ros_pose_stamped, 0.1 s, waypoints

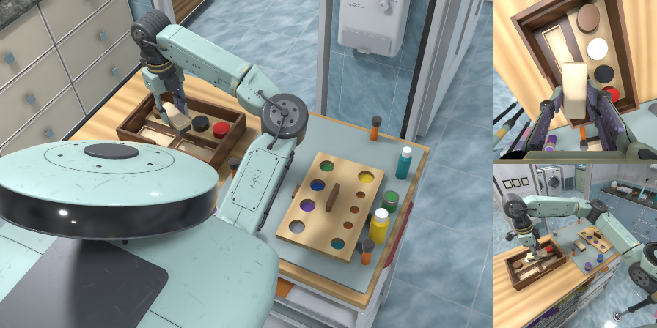R 619 331 130, -1 -1 -100, 93 -36 0, 38. Base. Camera -87 -342 997, 55 36 -75, 48 -88 -8
pose: {position: {x: 0.6194, y: 0.3312, z: 0.1295}, orientation: {x: 0.825, y: 0.565, z: -0.005, w: 0.002}}
gripper: {position: 0.0382}
base: {forward: 0.0000, left: 0.0000, turn_left: 0.000}

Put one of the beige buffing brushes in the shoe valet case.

pose: {position: {x: 0.6089, y: 0.4040, z: 0.1101}, orientation: {x: 0.708, y: 0.706, z: 0.000, w: 0.001}}
gripper: {position: 0.0000}
base: {forward: 0.0005, left: 0.0004, turn_left: 0.000}
